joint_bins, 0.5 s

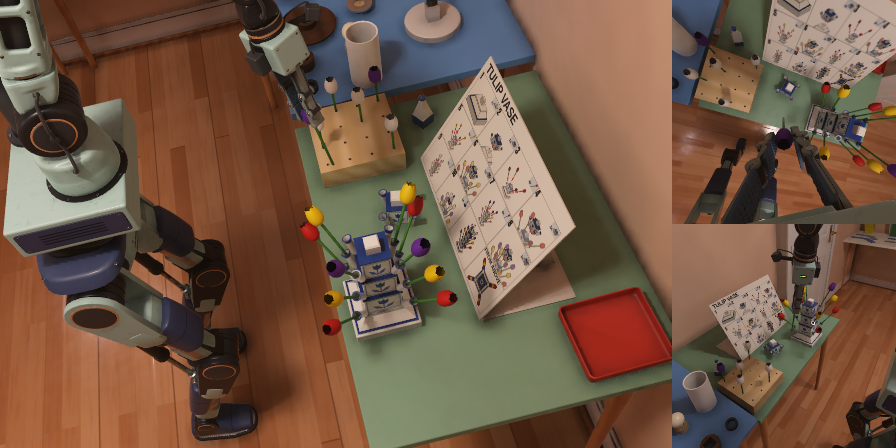R joints -10 7 -6 124 -13 40 -20, 443 -9 284, 18 -14 -97, 53 -82 21, 27. Torso joints 411. Base. Camera 437 -905 1212, 1 57 -82, 97 -20 -13

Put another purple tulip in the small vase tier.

154 103 102 150 101 107 121 41 128 128 128 128
